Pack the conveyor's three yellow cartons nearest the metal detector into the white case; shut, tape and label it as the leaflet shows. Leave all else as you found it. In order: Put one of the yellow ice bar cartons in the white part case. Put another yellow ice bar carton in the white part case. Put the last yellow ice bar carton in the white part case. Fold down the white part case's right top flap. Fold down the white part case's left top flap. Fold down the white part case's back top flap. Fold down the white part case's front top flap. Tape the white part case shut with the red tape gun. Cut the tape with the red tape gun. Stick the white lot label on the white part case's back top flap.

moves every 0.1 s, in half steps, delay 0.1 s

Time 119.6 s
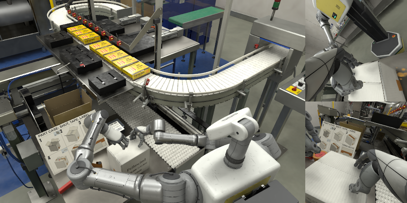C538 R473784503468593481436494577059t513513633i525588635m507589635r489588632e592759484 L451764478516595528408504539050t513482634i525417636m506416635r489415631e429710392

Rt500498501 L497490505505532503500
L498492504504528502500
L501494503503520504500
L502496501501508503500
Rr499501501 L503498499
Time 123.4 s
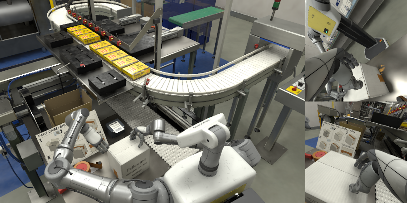C538 R473784503468593481437494577059t512513634i525588635m507589635r488589631e590762480 L423762470522594527423500563050t513482634i525417636m506416635r489415631e405710391

R534510508e533496506 B503516500
R533510510 B503517500
R535510511r500503501 B503517500
R535510511 B503517500
R535510511 B503517500
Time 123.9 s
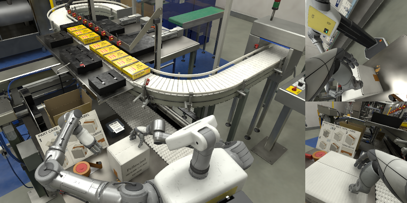C538 R473784503468593481437494577060t512512634i525588635m507589635r488589631e590761478 L415762467522594527423500563050t513482634i525417636m506416635r489415631e396710388

R535510511t500501500 B502517500
R535510511 B502517500
R535510511 B503518500
R535510511 B503518500
R532510512 B503517500
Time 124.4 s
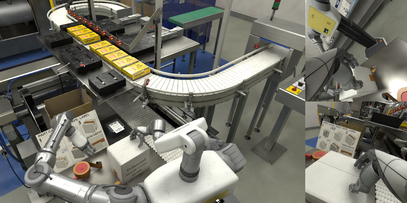C538 R473784503468593481437494577059t512513634i525588635m507589635r489590632e590761475 L406762464522594527423500563050t513482634i525417636m506416635r489415631e387710385

R533510510 B503517500
R533510510r500504500 B503517500
R533510510 B502517500
R533510510 B502516501
R531508509 B503516501
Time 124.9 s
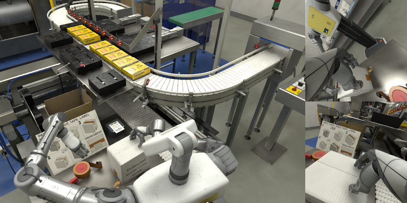C538 R473784503468593481437494577060t512512634i525588635m507589635r489589631e589759472 L397762461522594527423500563050t513482634i525417636m506416635r489415631e378710382

R531508509 B503516500
R530508511 B502516500
R530508511r499502501 B502516500
R529508508r499502501 B502515500
R528508507t500502500 B503515500
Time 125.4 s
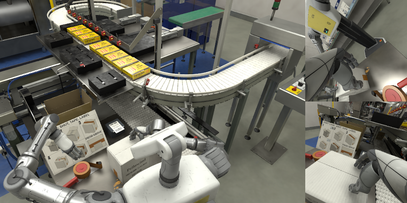C538 R472784503468593480437495577060t512512634i525588635m507589635r489590631e589757469 L388762458522594527423500563050t513482634i525417636m506416635r489415631e370710379

R529510508t500502501r499501501e524488501 B503514500
R527510509 B502514500
R527510509r500501501 B502513500
R526510506 B502513500
R523510507r500501500 B502512500
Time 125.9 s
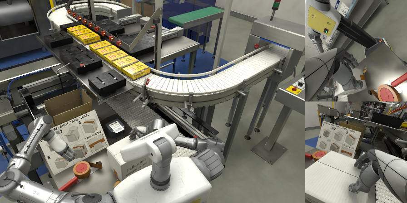C538 R472784503468593481436494577059t512513635i525588635m507589635r488590632e589754466 L381762456522594527423500563050t513482634i525417636m506416635r489415631e363710376

R523510507 B502512500
R521510506t500503499i500498500m500499500r500499500 B502511500
R520510505t500509499i500495500m500497500 B501511500
R520510505t501515498i499492500m500496500 B501510500
R519508503t501511499i500496500m500498500 B502510500
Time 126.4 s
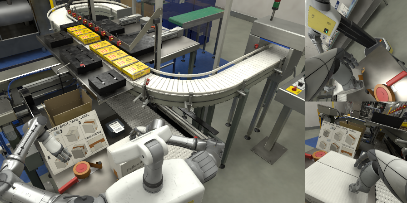C538 R472784503468593481437494577056t513514634i525586635m507587635r489589631e588752463 L375762454522594527423500563050t513482634i525417636m506416635r489415631e357710374

R518508505t500504500i500500499 B502509500
R516508504t499497500i500503500m500502500 B501508500
R514508503t499495500i500504500 B501507500
R514508503t499494500 B501507500
R513508502t499494501i500502500m500501500 B501506500
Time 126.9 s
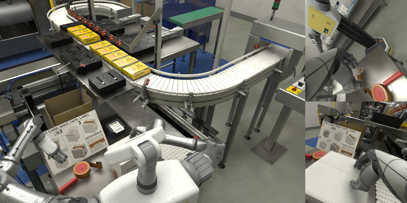C538 R472784503468593481437494577047t514523633i524584635m507587635r489589631e587750461 L370762452522594527423500563050t513482634i525417636m506416635r489415631e352710373

R511508501t499494501i500502500 B501505500
R511508501t499494501m500501500 B501505500
R509510500 B500504500
R507508499t499495500 B500503500
hold
